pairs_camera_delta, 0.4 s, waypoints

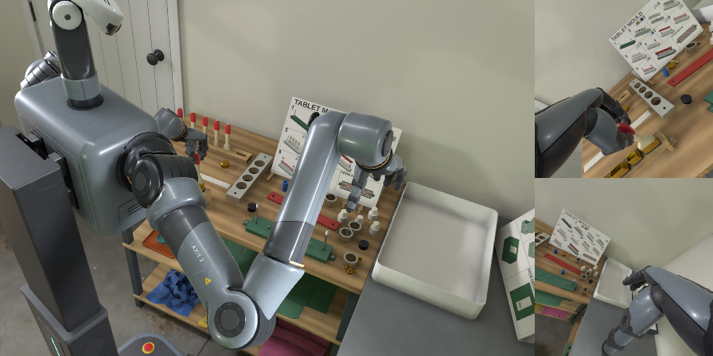R 203 28 939, -7 76 65, 66 -45 60, 96, tips 17 -13 122, 29 106 123, 6 107 125, -18 107 121. L -231 -67 1534, -5 74 67, -54 54 -65, 13, tips 17 -30 123, 25 -60 125, 6 -59 125, -14 -42 57. Base. Camera 1161, 7 -76 -65

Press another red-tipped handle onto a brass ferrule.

R: position x=+0 y=+0 z=+0 | L: position x=+0 y=+0 z=+0 grip=+24 thumb thumb_x=+0 thumb_y=+10 thumb_z=+0 index index_x=+1 index_y=-13 index_z=+0 middle middle_x=+0 middle_y=-13 middle_z=+0 ring ring_x=+0 ring_y=+3 ring_z=+8 | base forward=+0 left=+0 turn_left=+0.0
